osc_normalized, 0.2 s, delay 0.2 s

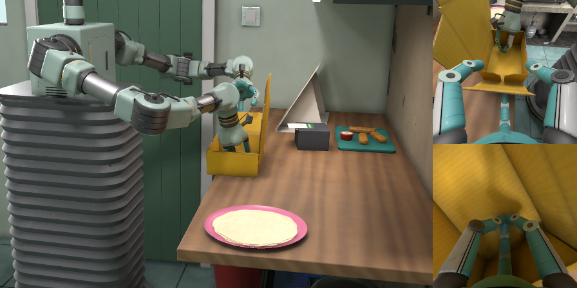R 563 -20 17, 17 27 -95, 51 -85 -15, 0, tips 0 -6 146, 5 2 146, -5 2 146. L 529 203 149, 11 -88 -46, -83 -34 45, 81, tips 0 48 147, 42 -25 147, -42 -24 147. Base. Camera 808 -1656 558, -18 94 -28, 98 20 2

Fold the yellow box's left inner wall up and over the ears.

[0.000, 0.000, 0.000, 0.000, 0.000, 0.000, 0.39, 0.000, 0.000, 0.000, 0.000, 0.000, 0.000, 0.000, 0.000, 0.000, 0.005, -0.122, 0.029, -0.006, -0.005, -0.014, -0.10, 0.000, 0.000, 0.000, 0.000, 0.000, 0.000, 0.001, 0.003, -0.006, 0.000, 0.000, 0.000]
